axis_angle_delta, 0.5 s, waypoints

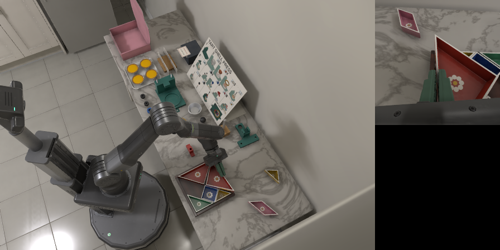R 598 112 96, 47 -63 -62, -76 -65 9, 4. Base. Camera 524 -374 1549, -9 45 -89, 99 14 -2

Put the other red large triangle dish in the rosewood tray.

position: -0.2 1.0 -1.5; rotation: -0.16 -0.33 -0.93 4.6; gripper: 0.0
base: 0.0 0.0 0.0
